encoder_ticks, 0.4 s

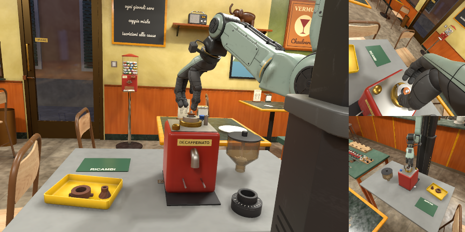R joints -30 -4 122 5 -81 -8, 449 259 298, 0 -1 -100, 77 64 0, 39, tips 19 27 149, 31 84 150, 8 85 150, -13 48 79. Torso joints 835. Camera -325 216 418, 97 11 -21, 12 -99 5
1703,2006,3433,2107,1122,1953,39,19,27,149,31,84,150,8,85,150,-13,48,79,835

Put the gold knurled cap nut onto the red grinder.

1744,2039,3413,2316,1021,1644,29,20,32,148,31,80,150,8,81,150,-13,48,79,835
